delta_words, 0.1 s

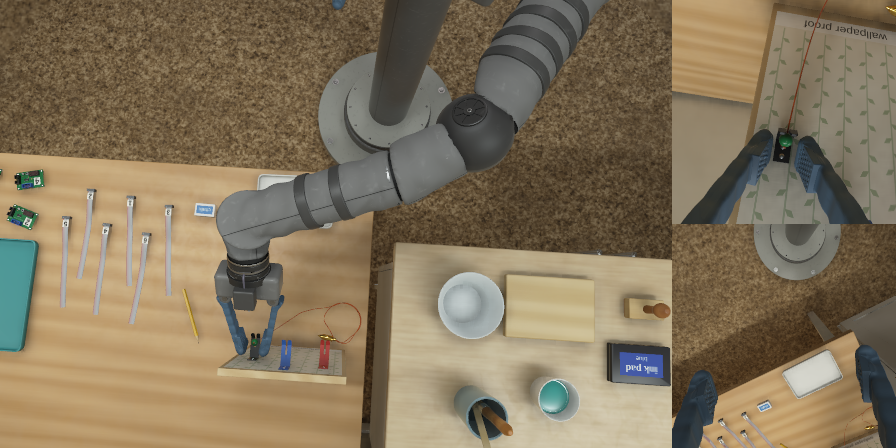R -65 591 413, 0 100 0, 93 0 -37, 124. L -151 816 -109, -6 62 -79, 100 0 -7, 22. Camera 1820, -1 99 12, 100 1 0

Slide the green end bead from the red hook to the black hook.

L right 1 up 7 away 6 open 6
